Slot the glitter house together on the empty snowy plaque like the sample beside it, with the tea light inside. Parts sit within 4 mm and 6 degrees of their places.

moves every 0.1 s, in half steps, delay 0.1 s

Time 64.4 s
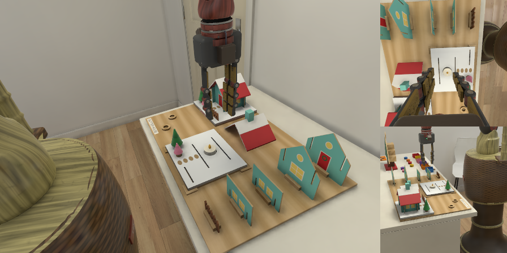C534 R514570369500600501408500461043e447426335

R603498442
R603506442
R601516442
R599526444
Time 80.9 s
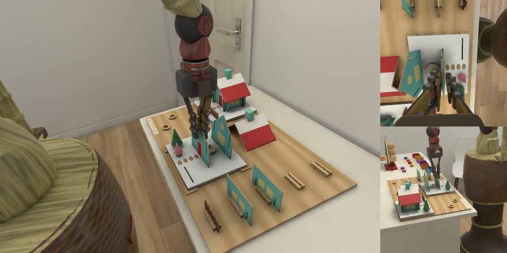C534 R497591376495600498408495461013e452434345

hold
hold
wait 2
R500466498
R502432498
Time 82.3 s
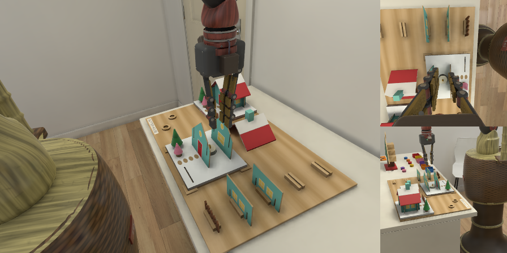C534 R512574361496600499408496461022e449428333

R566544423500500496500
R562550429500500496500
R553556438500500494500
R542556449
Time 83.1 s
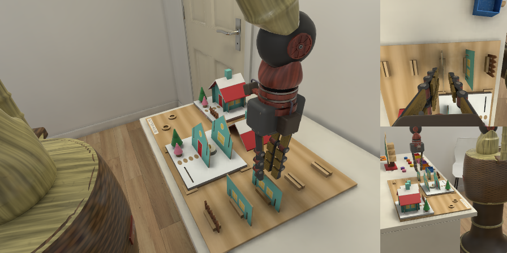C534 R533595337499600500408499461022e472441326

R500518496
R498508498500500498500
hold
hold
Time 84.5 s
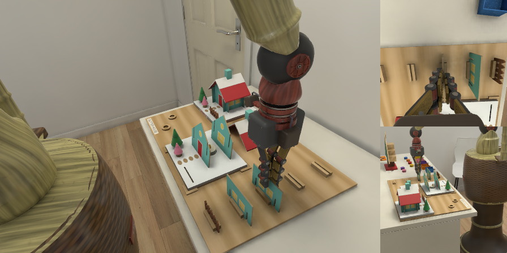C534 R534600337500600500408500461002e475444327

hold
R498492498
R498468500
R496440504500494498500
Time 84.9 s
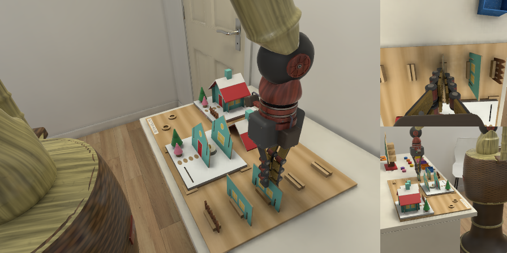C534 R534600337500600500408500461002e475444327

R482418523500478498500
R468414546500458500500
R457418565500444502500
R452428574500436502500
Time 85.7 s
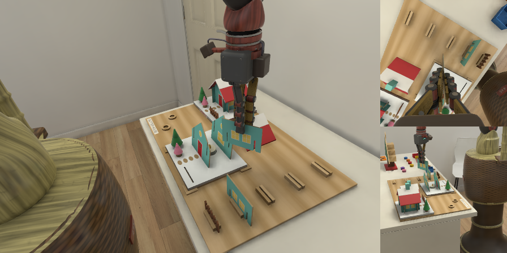C534 R521573357501600500447500415002e452428331

R445460580502432502500
R445468584502432502500
R443482588502432502500
R443496588502436502500
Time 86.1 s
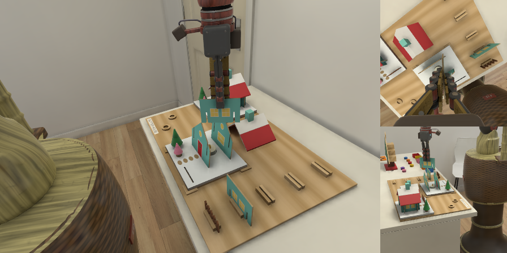C534 R510565374501600500492500400002e443425334

R452520574502444500500
R463540555502454500500
R477550530502468502500e529520540
R489546513502482500500e529518532
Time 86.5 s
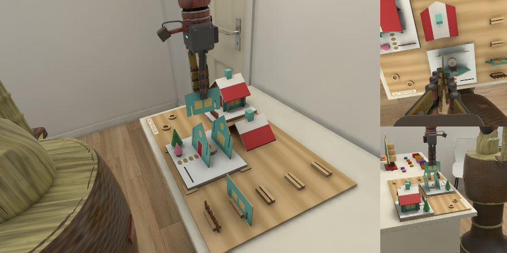C534 R501569389500600500531500405002e442427341

R496530502502492500500e520514522
R496514498e511510511
Re505506506
hold
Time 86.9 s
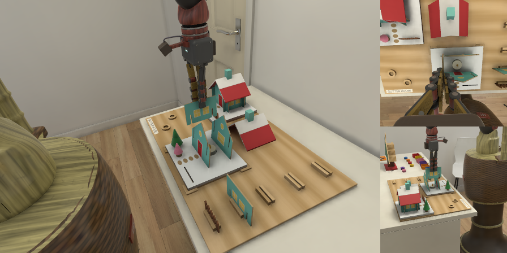C534 R500576391500600501539501408002e445429345

hold
hold
hold
R500500496
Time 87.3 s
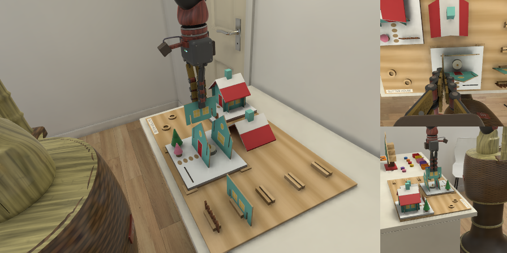C534 R500576391500600501539501408002e446429345

R502504494
R502508494
R502508494
R501504492
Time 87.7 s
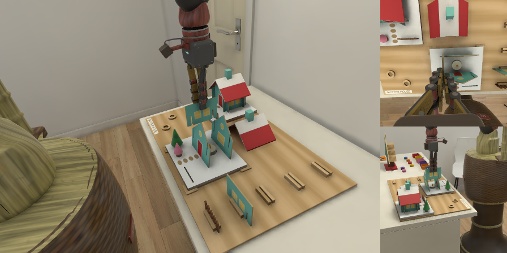C534 R500577391500600501539501408002e447430345

R501500492
R498500494
R498504496
R498506498
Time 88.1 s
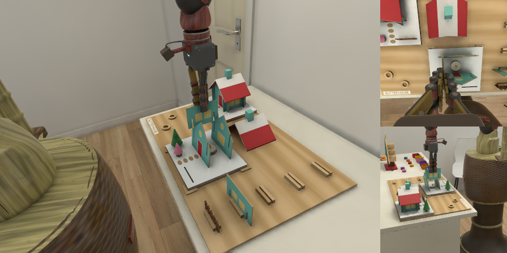C534 R501578390500600501539501408002e447430345

R498508500
R498508500
R498508498
R498508498
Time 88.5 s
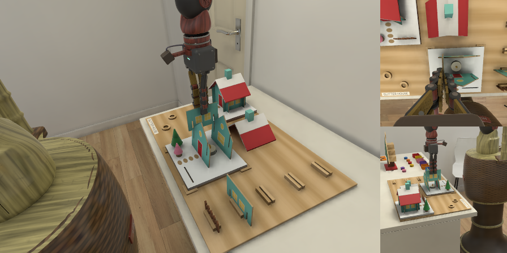C534 R501581390500600500539501408002e448431347

R498508498
R498510498
R498508498
R498508498
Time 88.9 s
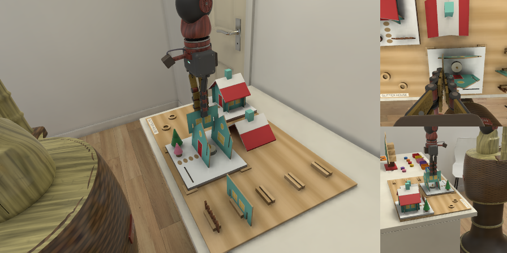C534 R501583390500600501539501408002e450432348

R498508498
R498510498
R498510498
R498508498
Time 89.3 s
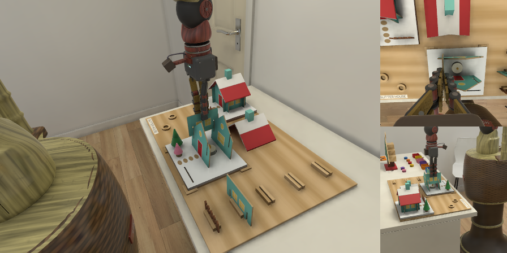C534 R501586390500600500539501408002e451433349

R498508498
R500508498
R500508498
R498508498
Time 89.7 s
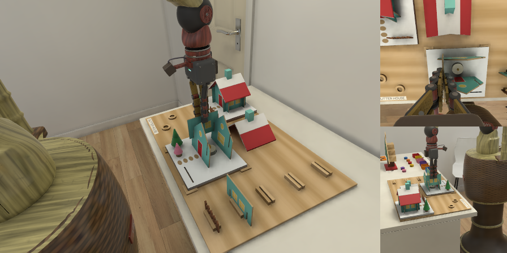C534 R501588390500600501539501408002e452435350

R496506496
R494504496
R494504496
R494506498
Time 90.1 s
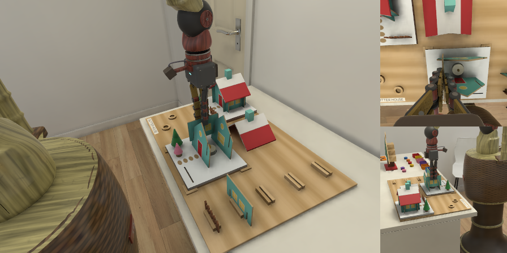C534 R501590390500600501539501408002e453436350

R496508498
R496508498
R496508498
R496508498
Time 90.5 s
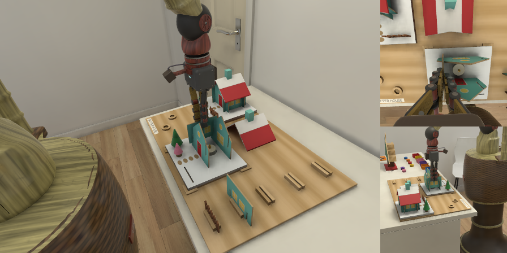C534 R500592390500600501539501408002e454437351

R498510498
R498510498
R498510498
R498508498
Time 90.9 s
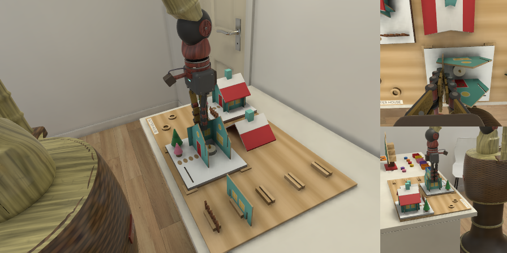C534 R500595390500600500539501408002e455438352

R498504496
hold
hold
hold
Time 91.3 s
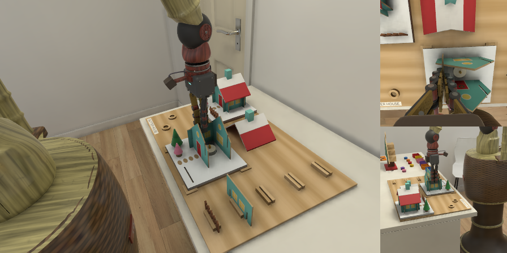C534 R500597390500600501539501408002e456439353

R498498498500500498512
hold
R498496500500500500500
R500496500
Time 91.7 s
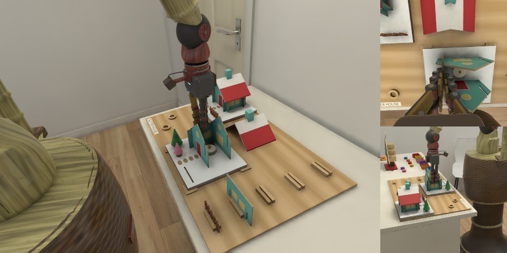C534 R500597390501600501539500408002e456439353

hold
hold
hold
hold
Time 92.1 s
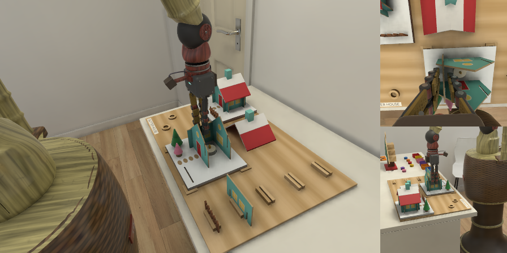C534 R500597390500600500539500408018e456439353

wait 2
R498468496
R499440492500506500500
R506422470500524500500
R513430443500544500500
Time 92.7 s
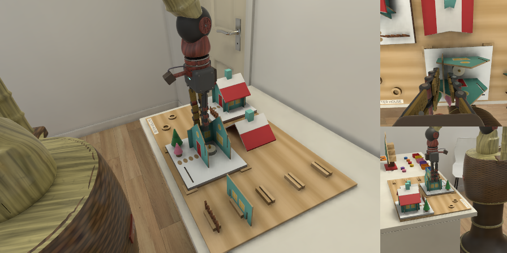C534 R500591390500600501538500407018e453436350

R523450420500558500500
R525470410500564500500
R526490408498566502500
R523498410498566500500
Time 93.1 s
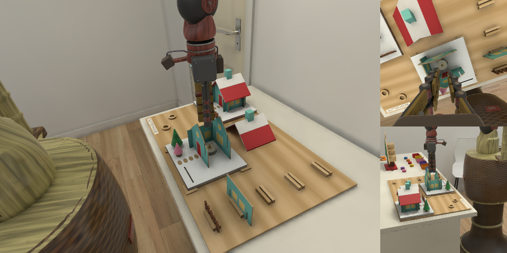C534 R504581375501600501502501400018e448429339

R521506411498566500500
R521510411498566500500
R523516412498566500500
R523520412498566500500
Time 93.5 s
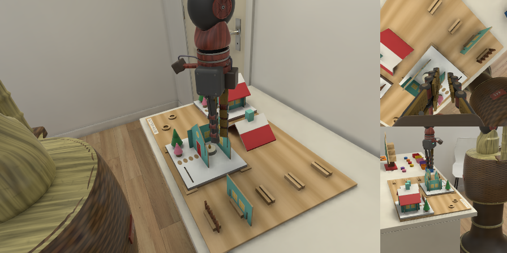C534 R509582357500600501457501410018e450429332

R523526414498566500500
R521532415498562500500
R518536425498554500500
R515538437498544498500
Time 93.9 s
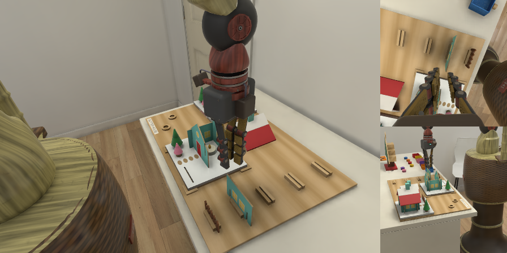C534 R513587340500600501421500438018e456431326

R512540455498532498500
R507540468498522500500
R503538484
R500530494
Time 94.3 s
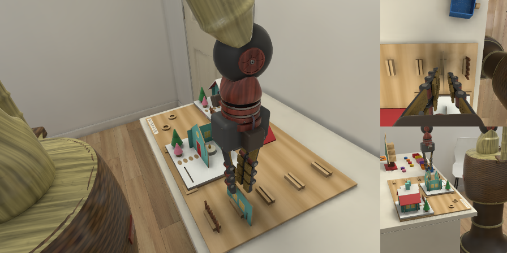C534 R516595330500600501409500460018e463436323

R498518498
R498506498500500498500
R498500498
hold
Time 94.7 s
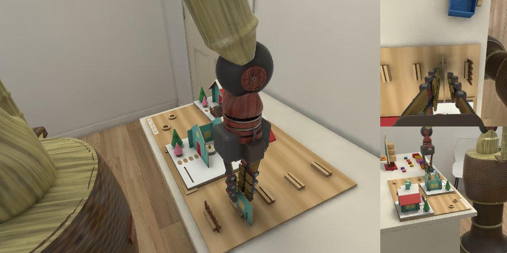C534 R516600330500600500408500461018e467439323

hold
R500498500500500500482
hold
R498498498
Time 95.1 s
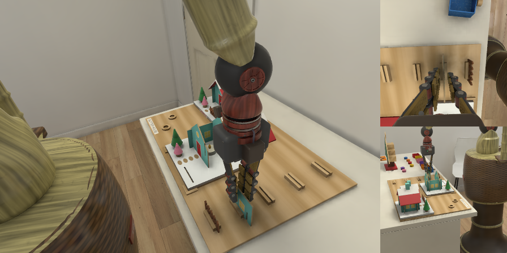C534 R516600330500600500408500461018e467439323

hold
hold
hold
hold
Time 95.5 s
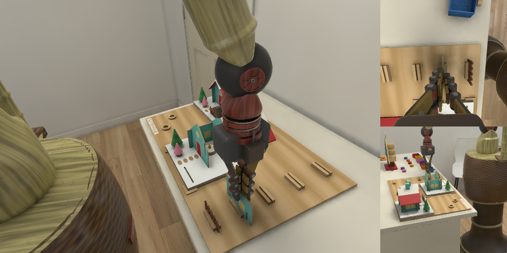C534 R516600329500600500408500461003e467439323

hold
hold
hold
R498492500
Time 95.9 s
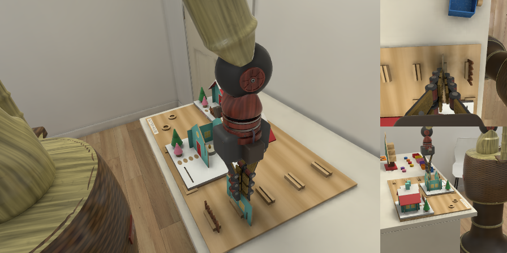C534 R516600330500600500408500461002e467439323

R498466500500498500500
R498440506500492500500
R494430522500468500500
R489438539500446500500
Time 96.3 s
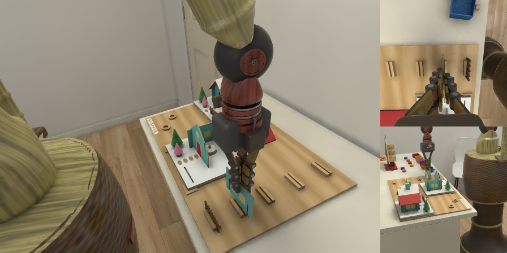C534 R516593331501600500410501457002e462435323

R488450549500434500500
R490458551502432500500
R490464549502430502500
R488468547502430502500
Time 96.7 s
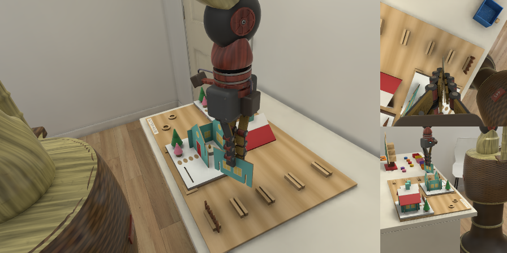C534 R514583341501600500439501421002e454430325

R488470547502432500500
R488470549502432500500
R488470551500432500500
R488472553500432500500
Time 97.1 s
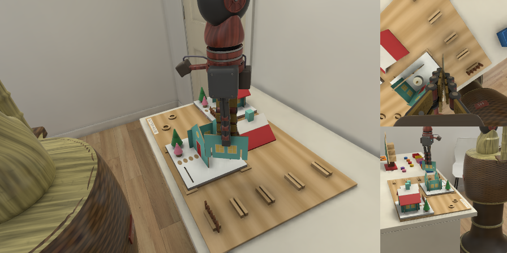C534 R512577351500600500483500401002e449428328

R487476557502432500500
R487480559502436500500
R490494551502450500500
R491506537502468502500
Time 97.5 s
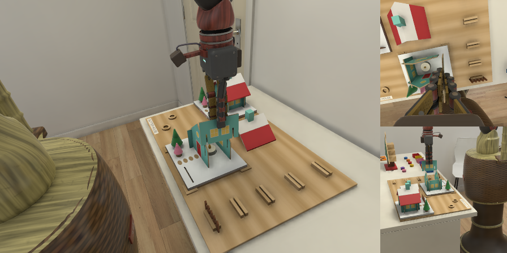C534 R510573364501600500529500404002e446426332

R493512517502484502500
R498506504
R498500498
hold
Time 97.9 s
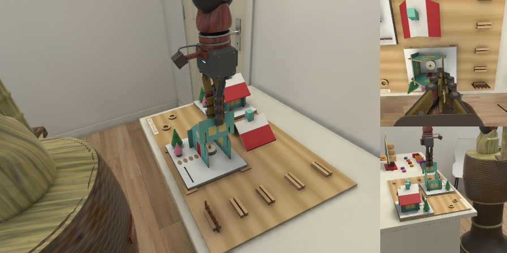C534 R509576368500600501539501408002e448428335

hold
hold
hold
R498500500
R496504500500500498500
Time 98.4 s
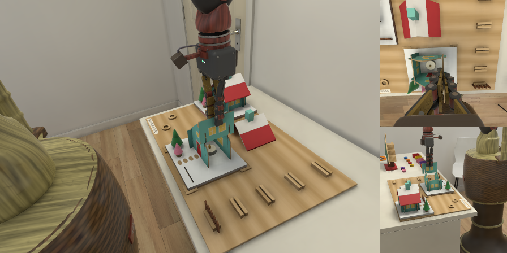C534 R509576368500600501539501408002e448428335

R494508502
R494508502
R496504504
R496500504
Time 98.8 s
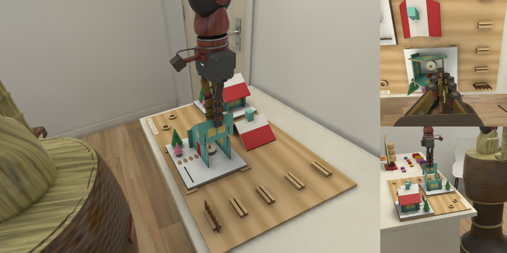C534 R509578368501600501539500408002e448428336

R498502502
R496504498
R498508498
R498508498
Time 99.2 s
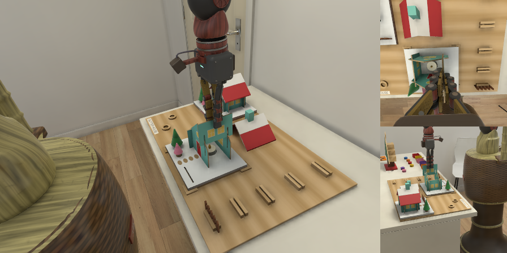C534 R508579369500600501539500408002e449429336

R498510498
R498508496
R498508496
R500508496
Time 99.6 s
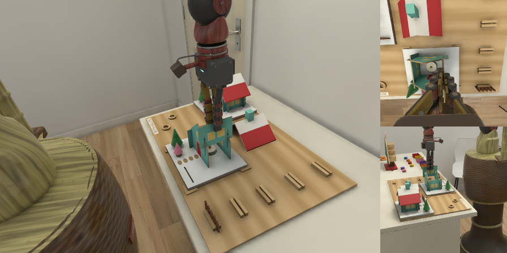C534 R508581369500600501539500408002e450430337

R500510496
R500508496
R498508498
R498508498
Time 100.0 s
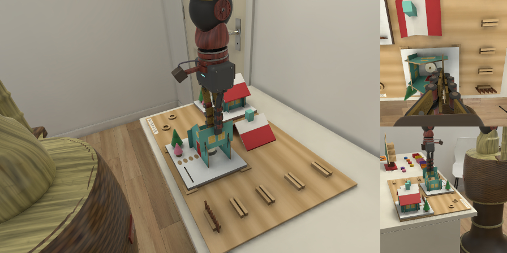C534 R509584369500600501539500408002e452431338

R498508498
R498504498
R496502500
R496500502
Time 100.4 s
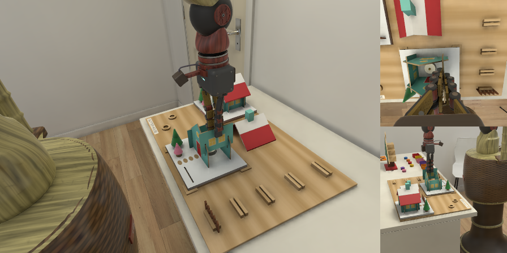C534 R509586369500600501539500408002e453432338

R496502500
R498504498
R498508498
R500508498
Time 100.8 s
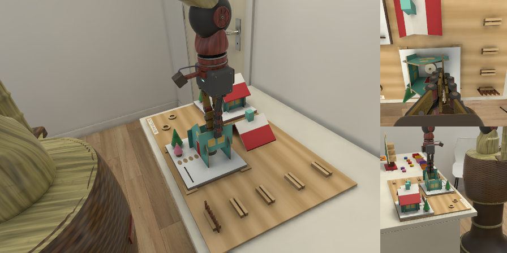C534 R508587369500600501539500408002e454433339

R500508496
R498508496
R498508498
R498508498
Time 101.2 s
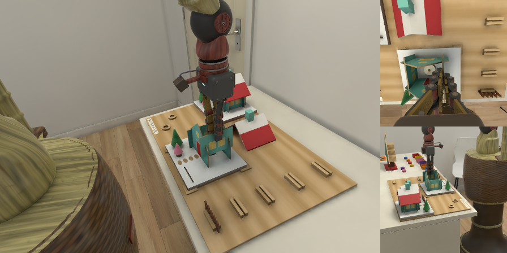C534 R509589369500600501539501408002e455434340

R498508498
R498508498
R498508498
R498510498
